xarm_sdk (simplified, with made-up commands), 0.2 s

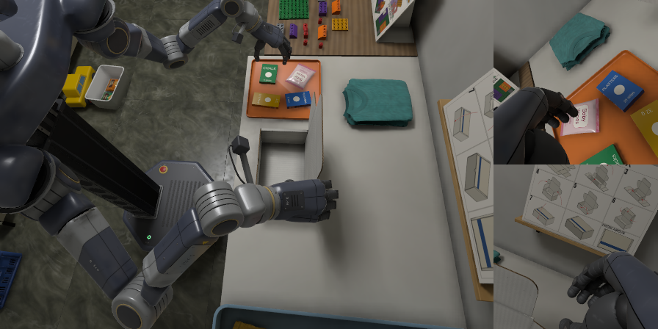R 619 -153 321, 27 37 -89, 96 1 29, 26, tips 15 26 124, 21 67 125, 4 67 125, -13 68 122, -27 70 109. L 504 374 126, 0 0 -100, -100 7 0, 80, tips 15 1 124, 21 -94 125, 4 -94 125, -13 -94 122, -28 -96 107. Base. Camera 547 -346 901, -11 38 -92, 99 9 -8
right.set_servo_cartesian([619.5, -153.4, 321.5, 161.8, -20.6, 96.9])
right.set_gripper_position(230)
right.move_thumb(14.6, 26.3, 124.4)
right.move_index(20.8, 67.2, 125.1)
right.move_middle(4.1, 67.4, 125.3)
right.move_ring(-12.6, 68.2, 121.8)
right.move_little(-27.2, 70.0, 109.3)
left.set_servo_cartesian([504.3, 373.9, 125.7, 179.9, 0.2, -94.1])
left.set_gripper_position(708)
left.move_thumb(14.8, 0.9, 124.2)
left.move_index(20.9, -93.7, 125.3)
left.move_middle(3.9, -94.4, 125.2)
left.move_ring(-12.7, -94.2, 121.9)
left.move_little(-27.6, -95.5, 106.6)
base.move(0.0, 0.0, 0.0)

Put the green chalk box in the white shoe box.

right.set_servo_cartesian([619.2, -153.4, 320.9, 161.8, -20.5, 97.0])
right.set_gripper_position(231)
right.move_thumb(14.7, 26.1, 124.4)
right.move_index(20.8, 67.4, 125.2)
right.move_middle(4.2, 67.1, 125.6)
right.move_ring(-12.6, 68.2, 121.9)
right.move_little(-27.2, 70.1, 109.3)
left.set_servo_cartesian([499.5, 400.9, 91.2, 179.8, 0.1, -94.6])
left.set_gripper_position(707)
left.move_thumb(14.9, 0.9, 124.2)
left.move_index(21.1, -93.8, 125.2)
left.move_middle(3.9, -94.5, 125.2)
left.move_ring(-12.7, -94.4, 121.9)
left.move_little(-27.6, -95.3, 106.6)
